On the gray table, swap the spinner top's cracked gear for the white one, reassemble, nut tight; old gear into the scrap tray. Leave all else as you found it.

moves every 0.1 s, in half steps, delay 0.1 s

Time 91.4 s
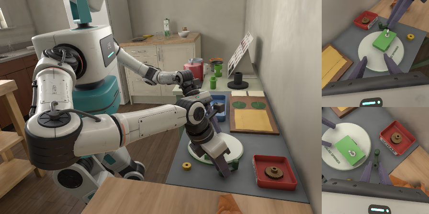C524 R539623378539591518542500409025e451550325 L540622427530573439410500456064e480586531

R499446507504472498500
R498446514504466498500
R500452518504466498500
R499462523504466498500
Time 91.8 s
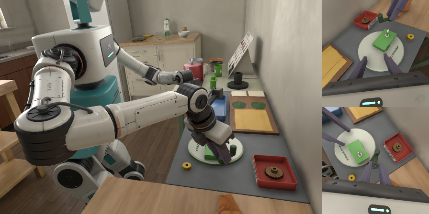C524 R538611381535589527560501420025e450546324 L540622427530573439410500456064e480586531

R499470528504466495500
R497478534504466495500
R495486539504466498500
R497494546504468498500e528500511
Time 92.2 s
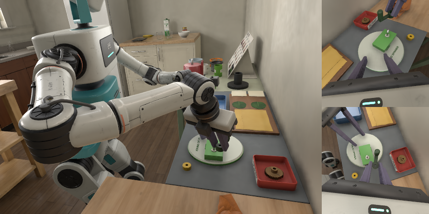C524 R537605387529588539579501438025e452546324 L540622427530573439410500456064e480586531

R496500553503468497500e531502514
R496508550503468497500e526516515
R494514543504468498500e524520515
R496516529504474498500e521512513
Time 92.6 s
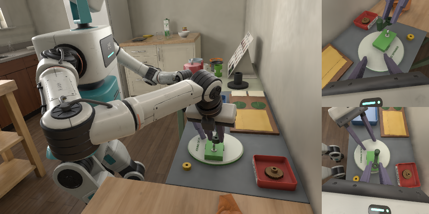C524 R536606398520586547592501460025e458548327 L540622427530573439410500456064e480586531

R498514511503480497500
R500506503
R500502500
R500500500500500500500
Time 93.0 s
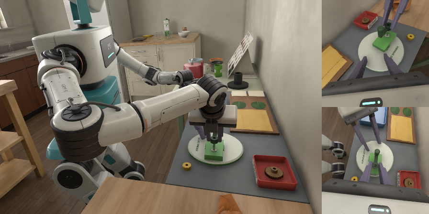C524 R536608401515585550596500471025e461550329 L540622427530573439410500456064e480586531

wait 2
R500504500
R500508500
R500512500
R500512500
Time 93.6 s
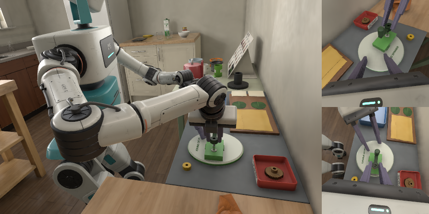C524 R536609401515585550596500471025e461550329 L540622427530573439410500456064e480586531

R500512500
R501512498
R501510498
R500508500
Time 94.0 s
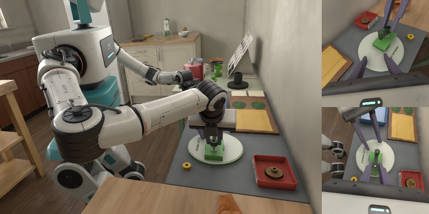C524 R536611401515585550596500471025e461551329 L540622427530573439410500456064e480586531

R500506500
R500506500
R502508501
R502510501
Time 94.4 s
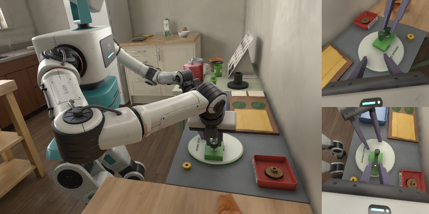C524 R536612401515585550596500471025e461551329 L540622427530573439410500456064e480586531

R500512500
R500512500
R501512498
R500510500
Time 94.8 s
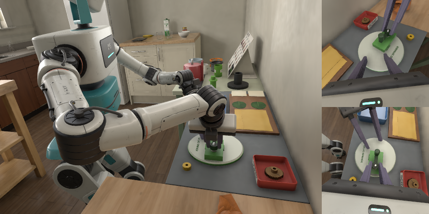C524 R536615401515585550596500471025e461552330 L540622427530573439410500456064e480586531

R500508500
hold
hold
R500504500499498502512
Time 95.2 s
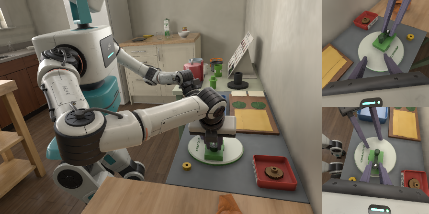C524 R536616401515585551596500471025e461552330 L540622427530573439410500456064e480586531

hold
R500504500500500500500
hold
R501496498
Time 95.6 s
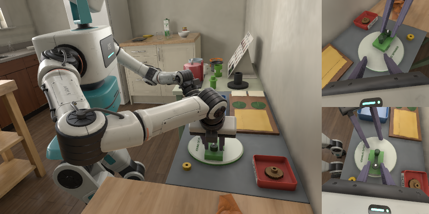C524 R536617401515585550596500472037e461553330 L540622427530573439410500456064e480586531

R501486498
R501472498
R500454500
R497446500497498500500
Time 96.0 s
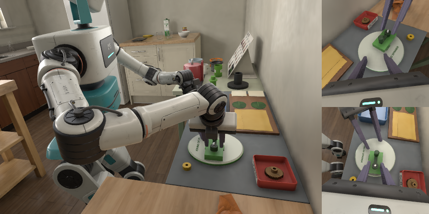C524 R536612401515585550596500472037e461552330 L540622427530573439410500456064e480586531

R483460493487492502500
R465480485478486504500
R446492477475484504500
R432498472476484503500
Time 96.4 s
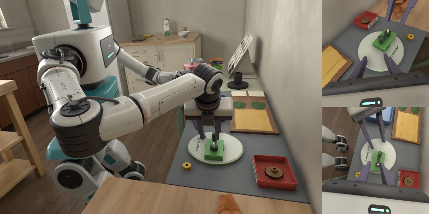C524 R530604399510591541598498479037e461548329 L540622427530573439410500456064e480586531

R433508473473484503500
R443518477472484505500
R453532480472482505500 L500510503
R463542481472482505500
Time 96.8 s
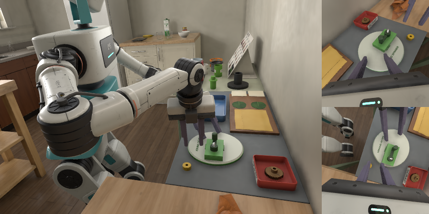C524 R516607393504597522600498491037e458545327 L540622427530573439410500456064e480586531

R474552485472484505500
R484556488476484503500
R491546492482488503500
R498530496489494501500
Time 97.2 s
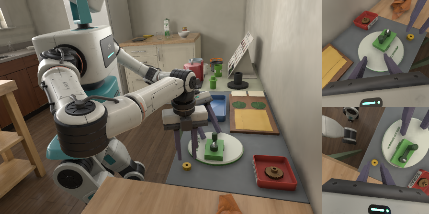C524 R511618390500600503600500504037e462548330 L540622427530573439410500456064e480586531

R500514497496498502500
hold
R500500500500500500500
hold
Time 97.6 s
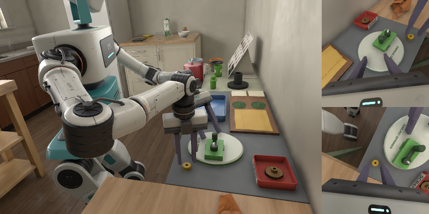C524 R511621390499600500600501506037e464550331 L540622427530573439410500456064e480586531

hold
R500514500
R499526502e502500501
R499528502
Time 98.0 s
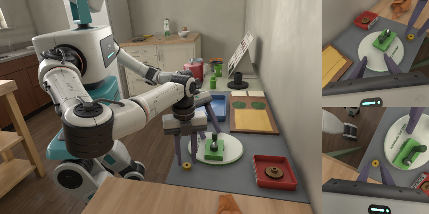C524 R510623390499600500600501506037e464550331 L540622427530573439410500456064e480586531

R502522501
R500516500
hold
hold
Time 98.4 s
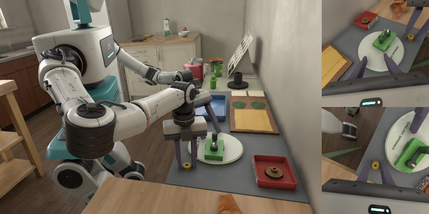C524 R511627390500600500600500506037e464551331 L540622427530573439410500456064e480586531

R500500500500500500463
hold
hold
hold
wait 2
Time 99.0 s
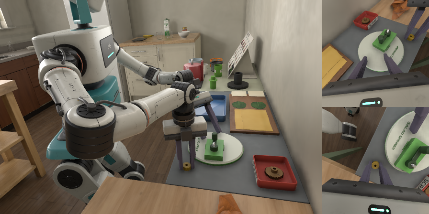C524 R510627390500600500600500506026e464551331 L540622427530573439410500456064e480586531

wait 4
R501486498
R503470500500498500500
R504450501500486500500
R507438504500474500500
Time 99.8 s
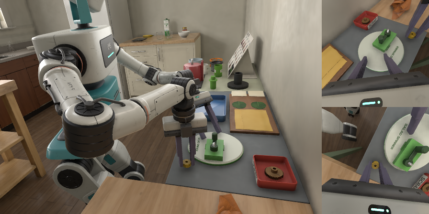C524 R511622390500600500600500508026e464550331 L540622427530573439410500456064e480586531

R517438507500468500500
R526446512500466503500
R538460515500466503500
R545474518500466500500
